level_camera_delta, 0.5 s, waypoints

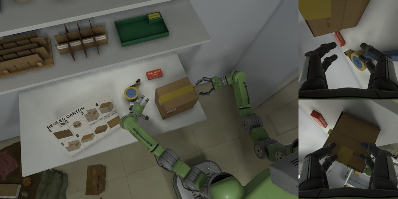R 367 1190 635, -86 50 -8, 35 47 -81, 59, tips 18 -38 147, 18 38 147, -18 37 146, -18 -38 147. L -28 1203 528, 33 57 75, -40 81 -43, 59, tips 19 38 146, 18 -37 146, -18 -38 146, -18 38 147. Base. Camera 1335, 1 91 42, 100 -1 0

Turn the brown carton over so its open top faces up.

R495501500500500500501t500500500i500500500m500500500r500500500 L532493488554576570500t500499500i500499500m500500500r500500500 B500500500
